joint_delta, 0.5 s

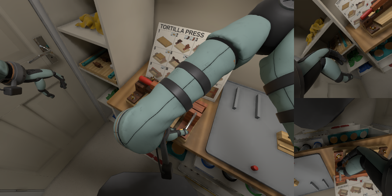R joints 117 26 -91 131 142 -127 83, 278 -106 158, 19 -92 -35, 30 39 -87, 3, tips 12 29 104, 13 52 105, 5 38 53. L joints 47 111 -41 126 106 -49 34, 428 341 179, 0 0 -100, -94 34 0, 38, tips 13 -14 104, 20 -64 105, 5 -65 105. Torso joints 239. Base. Camera 140 1 507, 61 1 -79, 1 -100 0

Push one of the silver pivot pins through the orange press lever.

R500498500497501499499497t501514495i502487495m500500500 L499499499497501501497501t500501500m500500500 B500500500
